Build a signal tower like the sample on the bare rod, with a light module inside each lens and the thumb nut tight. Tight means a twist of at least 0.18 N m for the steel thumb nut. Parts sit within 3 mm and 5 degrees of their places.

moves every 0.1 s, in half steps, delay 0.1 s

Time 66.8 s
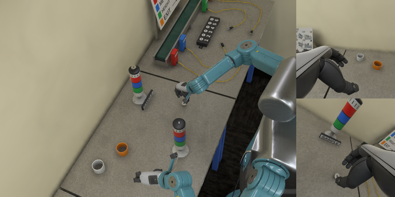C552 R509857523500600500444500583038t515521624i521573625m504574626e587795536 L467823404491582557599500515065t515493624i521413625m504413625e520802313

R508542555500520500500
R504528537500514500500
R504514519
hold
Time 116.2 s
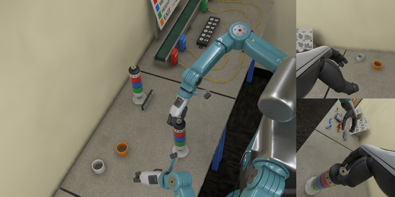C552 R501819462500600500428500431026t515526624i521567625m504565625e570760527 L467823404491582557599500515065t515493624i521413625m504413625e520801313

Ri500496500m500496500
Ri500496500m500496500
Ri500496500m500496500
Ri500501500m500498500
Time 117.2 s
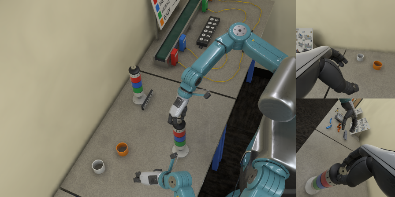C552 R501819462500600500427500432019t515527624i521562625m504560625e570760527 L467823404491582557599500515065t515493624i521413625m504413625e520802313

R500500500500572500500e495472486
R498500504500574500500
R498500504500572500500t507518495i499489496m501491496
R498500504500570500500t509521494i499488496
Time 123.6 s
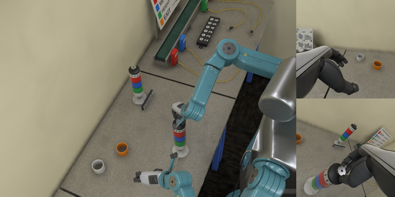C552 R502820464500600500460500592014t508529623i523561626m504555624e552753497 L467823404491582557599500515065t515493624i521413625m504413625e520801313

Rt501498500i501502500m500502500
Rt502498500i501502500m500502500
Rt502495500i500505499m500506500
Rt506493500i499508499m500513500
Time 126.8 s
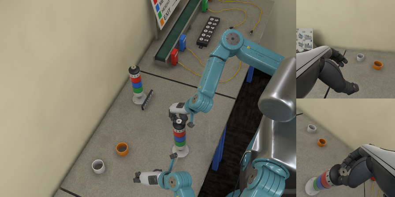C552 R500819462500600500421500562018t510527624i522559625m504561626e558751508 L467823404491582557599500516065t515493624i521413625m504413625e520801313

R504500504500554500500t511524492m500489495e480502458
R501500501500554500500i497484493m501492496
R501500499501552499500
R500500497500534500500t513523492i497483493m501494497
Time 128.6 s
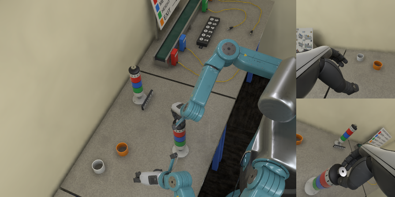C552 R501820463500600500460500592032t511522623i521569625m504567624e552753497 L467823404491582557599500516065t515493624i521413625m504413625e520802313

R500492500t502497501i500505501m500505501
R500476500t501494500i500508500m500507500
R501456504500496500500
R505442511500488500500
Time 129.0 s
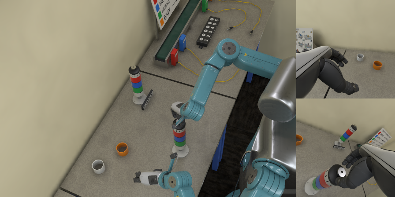C552 R501817463500600500460500592042t515518624i521575626m504575625e553752497 L467823404491582557599500515065t515493624i521413625m504413625e520802313

R511448520500480500500e527464535
R515470530500472500500e532470546
R516488534500466500500
R517494536499464499500
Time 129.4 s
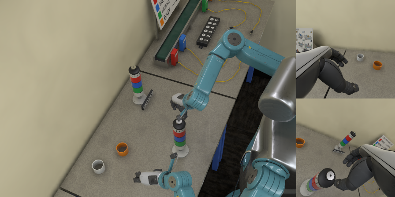C552 R503808467500600500447500585050t515514624i521579625m504579625e558745504 L467823404491582557599500515065t515493624i521413625m504413625e520801313

R517494536500462500500
R519494535500462500500
R519494535500464500500
R517494536500464500500
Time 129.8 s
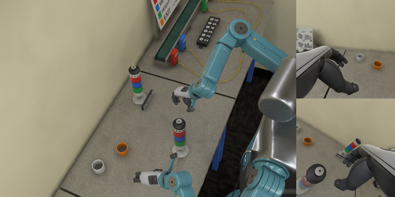C552 R507806474500600500426500567050t515514624i521579625m504579625e567745517 L467823404491582557599500515065t515493624i521413625m504413625e520801313

R517494536500464500500
R517494536500464500500
R517494536500464500500
R517494536499464499500e558506541
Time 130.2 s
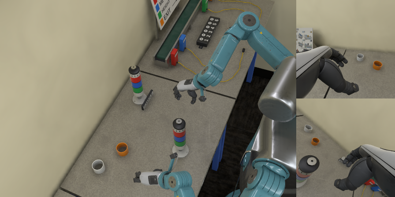C552 R510805482499600500411499545050t515514624i521579625m504579625e578747529 L467823404491582557599500515065t515493624i521413625m504413625e520801313

R516494534499466499500e557506537
R516494532500468500500e550516533
R513496526500472500500e542518527
R509498519500480500500e532512519
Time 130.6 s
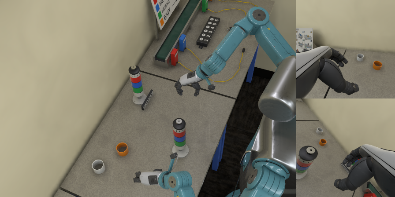C552 R514804489500600500402500521050t515514624i521579625m504579625e590749537 L467823404491582557599500515065t515493624i521413625m504413625e520801313

R504498513500488500500e520502509
R503500506e510500505
Re500502500
R500500500
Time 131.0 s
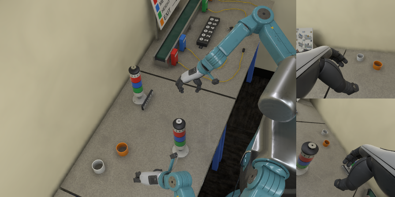C552 R515803492499600500401499511050t515514624i521579625m504579625e594750539 L467823404491582557599500515065t515493624i521413625m504413625e520801313

hold
hold
hold
hold
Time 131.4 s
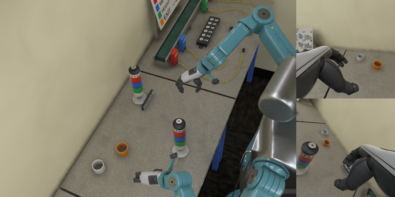C552 R515803492500600500401500511050t515514624i521579625m504579625e594751540 L467823404491582557599500515065t515493624i521413625m504413625e520801313

hold
hold
hold
hold
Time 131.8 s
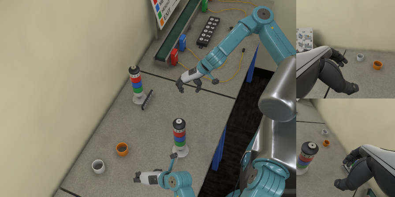C552 R515803492500600500401500511050t515514624i521579625m504579625e594751540 L467823404491582557599500515065t515493624i521413625m504413625e520801313

done
